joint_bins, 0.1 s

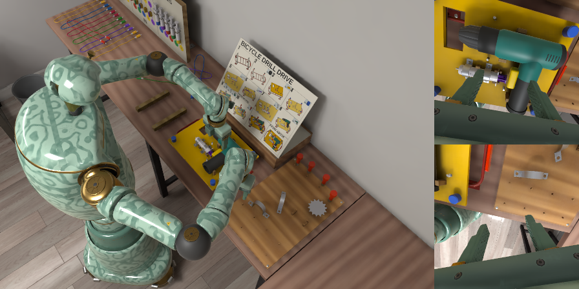R joints 108 60 -104 107 128 -103 36, 455 -309 178, -1 1 -100, 67 -74 -1, 60. L joints 96 -3 -92 67 124 -107 121, 492 -69 162, 2 0 -100, 27 -96 0, 72. Torso joints 363. Base. Camera 161 -829 1349, 22 52 -83, 92 -40 0

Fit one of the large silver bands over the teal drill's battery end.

119 119 128 109 123 136 126 139 131 144 127 148 130 128 132 166 128 128 128 128
